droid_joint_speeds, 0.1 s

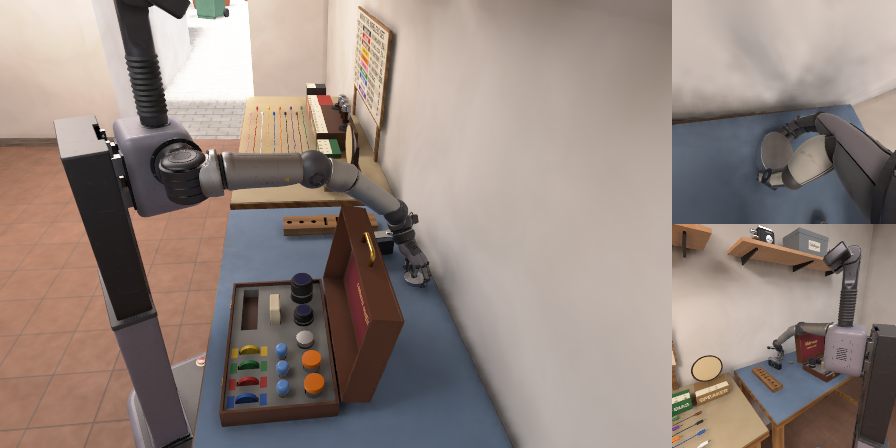R joints 94 15 5 43 123 51 -73, 604 -371 12, 0 0 -100, 9 -100 0, 50, tips 13 8 104, 20 69 105, 5 71 105, -8 34 49. Torso joints 831. Base. Camera -101 -1020 803, 46 69 -56, 85 -53 4

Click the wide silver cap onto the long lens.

[0.16, 0.02, -0.02, 0.16, -0.03, 0.00, 0.02, 0.57, 0.000, 0.000, 0.000, 0.000, 0.000, 0.000, 0.000, 0.000, 0.000, 0.000, 0.000, 0.000, 0.000, 0.000, 0.000, 0.00]
